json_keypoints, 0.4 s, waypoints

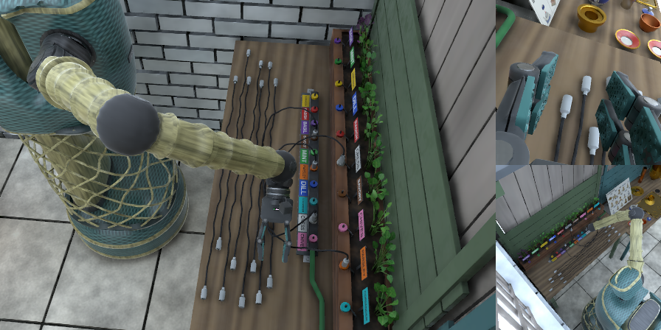R 684 -610 112, -3 -85 -53, -100 3 1, 50. Base. Camera 649 -1118 1246, -3 57 -82, 100 6 0
{"arm": {"points": [688.1, -507.9, 175.2, 719.2, -611.0, 111.8, 649.5, -608.8, 112.4]}, "base": [0.0, 0.0, 0.000]}

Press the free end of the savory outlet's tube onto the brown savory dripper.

{"arm": {"points": [686.3, -512.9, 129.5, 718.2, -622.7, 79.2, 648.4, -620.9, 79.3]}}
